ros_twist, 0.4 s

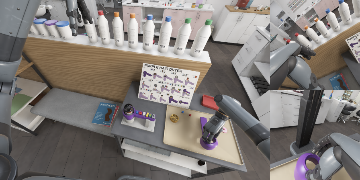R 394 -412 947, -30 -16 -94, -50 86 1, 44, tips 17 13 124, 26 73 125, 6 74 124, -13 42 58. L 561 251 1471, 0 0 -100, -100 0 0, 96, tips 17 13 122, 29 -106 123, 6 -107 125, -18 -107 121. Base. Camera 128 8 1625, 66 7 -75, 10 -99 0

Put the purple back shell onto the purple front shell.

right_twist: {linear: {x: 0.006, y: 0.025, z: 0.044}, angular: {x: 0.00, y: -0.01, z: -0.10}}
right_gripper: {position: 0.029}
right_thumb: {thumb_x: 0.000, thumb_y: 0.000, thumb_z: 0.000}
right_index: {index_x: 0.000, index_y: 0.000, index_z: 0.000}
right_middle: {middle_x: 0.000, middle_y: 0.000, middle_z: 0.000}
right_ring: {ring_x: 0.000, ring_y: 0.000, ring_z: 0.000}
left_twist: {linear: {x: 0.000, y: 0.000, z: 0.000}, angular: {x: 0.00, y: 0.00, z: 0.00}}
left_gripper: {position: 0.096}
left_thumb: {thumb_x: 0.000, thumb_y: 0.000, thumb_z: 0.000}
left_index: {index_x: 0.000, index_y: 0.000, index_z: 0.000}
left_middle: {middle_x: 0.000, middle_y: 0.000, middle_z: 0.000}
left_ring: {ring_x: 0.000, ring_y: 0.000, ring_z: 0.000}
cmd_vel: {linear: {x: 0.000, y: 0.000}, angular: {z: 0.000}}
